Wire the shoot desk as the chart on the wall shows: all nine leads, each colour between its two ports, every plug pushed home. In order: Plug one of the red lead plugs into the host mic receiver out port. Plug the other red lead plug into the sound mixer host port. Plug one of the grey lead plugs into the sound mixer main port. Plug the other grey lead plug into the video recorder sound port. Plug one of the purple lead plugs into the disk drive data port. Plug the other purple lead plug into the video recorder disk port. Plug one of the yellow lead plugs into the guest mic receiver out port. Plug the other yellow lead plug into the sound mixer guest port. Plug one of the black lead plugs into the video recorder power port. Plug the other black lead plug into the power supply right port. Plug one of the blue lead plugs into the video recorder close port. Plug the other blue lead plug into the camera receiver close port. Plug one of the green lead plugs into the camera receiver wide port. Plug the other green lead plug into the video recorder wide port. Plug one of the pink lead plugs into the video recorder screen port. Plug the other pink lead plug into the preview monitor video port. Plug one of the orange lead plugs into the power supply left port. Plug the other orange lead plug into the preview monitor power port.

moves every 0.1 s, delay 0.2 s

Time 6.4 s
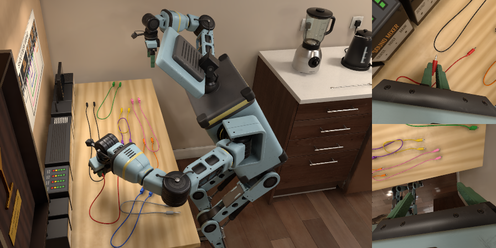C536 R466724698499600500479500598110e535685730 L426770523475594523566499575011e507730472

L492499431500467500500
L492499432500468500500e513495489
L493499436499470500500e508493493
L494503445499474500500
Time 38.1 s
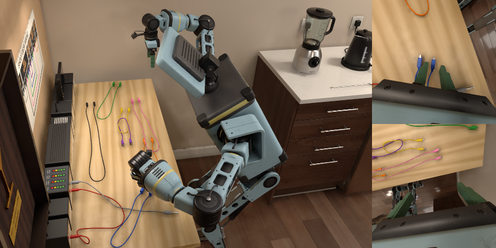C536 R466724698499600500479500598110e535685730 L478781524513593533592500462029e530734458

L501519502500494500500
L500516501500497500500
L500514500
L500513500
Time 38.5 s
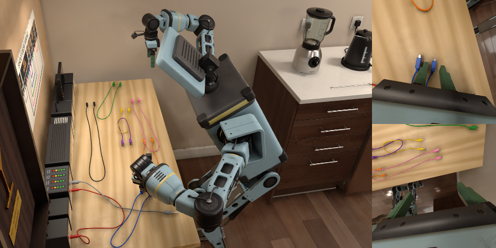C536 R466724698499600500479500598110e535685730 L478787525511593534595500469029e531736457

L501509500
hold
L500501500
L500500500500499500471
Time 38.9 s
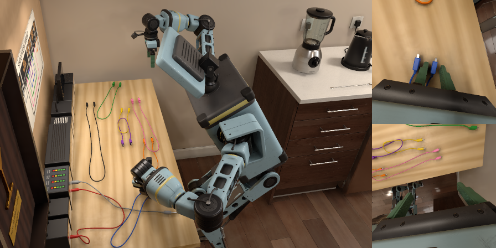C536 R466724698499600500479500598110e535685730 L478791525511593534595500469029e532738458

hold
hold
hold
hold
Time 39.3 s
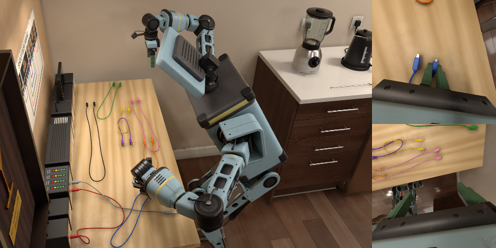C536 R466724698499600500479500598110e535685730 L478791525511593534595500470010e532738457

hold
hold
hold
L499500500
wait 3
L502488498500501500500
L506476495500503500500e504486496
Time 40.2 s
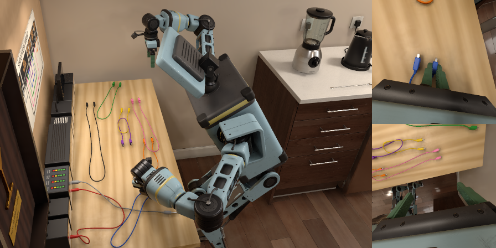C536 R466724698499600500479500598110e535685730 L478791525511593534595500470010e532738458

L516475487500507500500e514486492
L527481478500511500500e527489488
L538485467500516500500
L544487458500521500500
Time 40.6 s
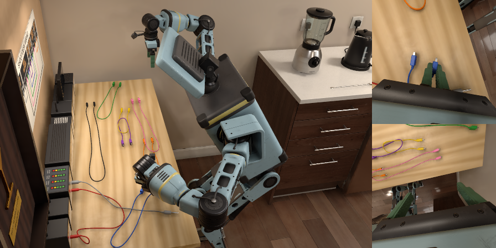C536 R466724698499600500479500598110e535685730 L483783521513593533593500463010e535734456

L541492451500523499500
L535498447500525499500
L527508450500527499500
L519517456499527500500
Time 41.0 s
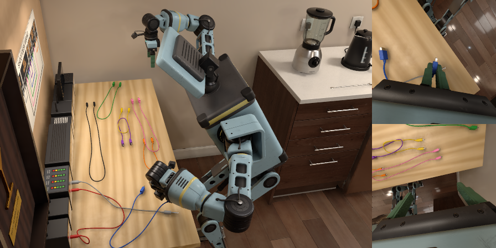C536 R466724698499600500479500598110e535685730 L501778503522593528578501437010e554730451

L511521468499522500500
L506522479499515500500
L503521489499509500500
L501517495500504500519
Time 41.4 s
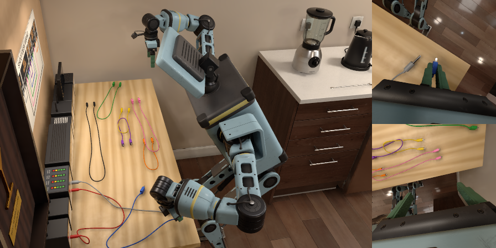C536 R466724698499600500479500598110e535685730 L509785487531593519551501414010e564729450

L500510499
hold
L500500500
hold
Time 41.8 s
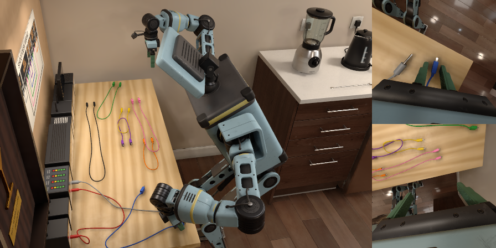C536 R466724698499600500479500598110e535685730 L510791485532593517546500411029e564730450

hold
L500498500
L500488500
L500478500
L500474500
L500477500
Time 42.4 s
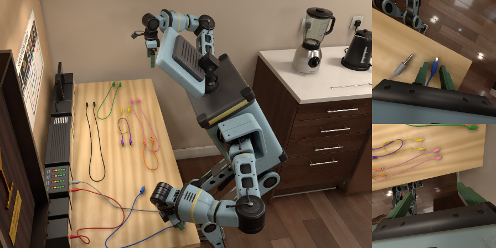C536 R466724698499600500479500598110e535685730 L510789485532593517546500411029e564730450

L500487500
L500495500
hold
hold
